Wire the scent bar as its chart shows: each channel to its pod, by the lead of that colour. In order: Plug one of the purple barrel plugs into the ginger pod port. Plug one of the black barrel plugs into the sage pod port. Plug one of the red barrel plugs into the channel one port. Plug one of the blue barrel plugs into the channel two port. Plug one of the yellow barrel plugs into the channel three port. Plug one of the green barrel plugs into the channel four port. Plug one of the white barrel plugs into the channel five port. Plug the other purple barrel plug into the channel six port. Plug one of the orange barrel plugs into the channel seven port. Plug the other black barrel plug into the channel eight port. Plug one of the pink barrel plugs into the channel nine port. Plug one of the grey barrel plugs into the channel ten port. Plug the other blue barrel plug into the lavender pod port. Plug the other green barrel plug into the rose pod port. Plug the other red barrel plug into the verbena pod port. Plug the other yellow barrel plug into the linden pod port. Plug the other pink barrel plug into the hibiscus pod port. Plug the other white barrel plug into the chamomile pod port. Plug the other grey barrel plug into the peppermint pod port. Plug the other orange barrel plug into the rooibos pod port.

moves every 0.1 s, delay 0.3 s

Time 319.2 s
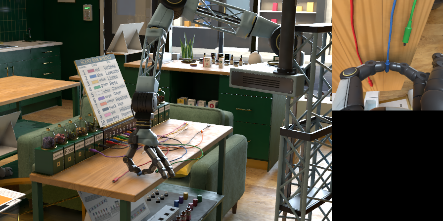C512 R480667721497598479590493456006t500484657i530617663m500513659r470616663e507505797

R501488500
R500494501
Rt500503498i500498502m500495498r500499501
Rt500504498i500495504r500496503
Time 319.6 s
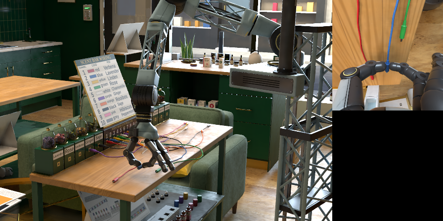C512 R480660721497598479590493456005t500485657i530617663m500513659r470616663e509500799

Ri500494504m500494497r500495504
R500498500t500505498m500493497r500494504
R495489501500503499500i500495503m500492496r500493505
R490480501499508498500t500506497i500493504r500492505
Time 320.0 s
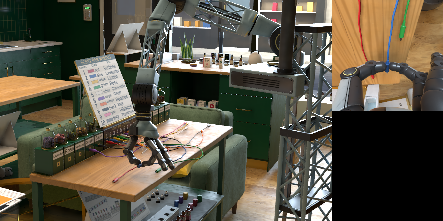C512 R480659721497598479590493456005t500485657i530613666m500513660r470613666e509499800

R484475501498514496500i500492505m500490495r500493504
R480477501497517495500t500507496i500493504r500494503
R475481500497519495500m500489494
R472486500497519495500t500508496m500488494
